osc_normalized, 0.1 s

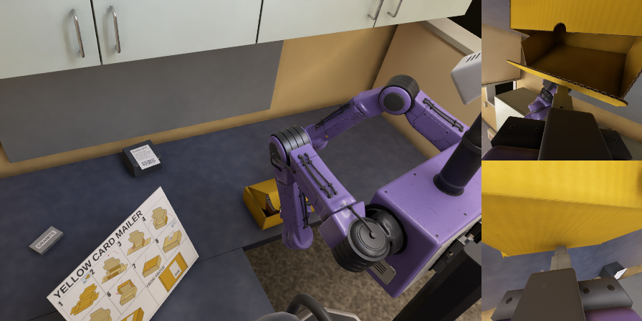R 548 -13 115, 22 32 -92, -17 94 28, 0. L 432 44 175, 78 -62 -12, 62 78 0, 0. Base. Camera -123 793 1188, 53 -47 -71, -57 -81 11

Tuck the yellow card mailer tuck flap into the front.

[-0.011, 0.002, 0.002, 0.000, -0.002, -0.006, 0.99, -0.009, 0.002, -0.016, 0.000, 0.000, 0.000, 1.00, 0.000, 0.000, 0.000]
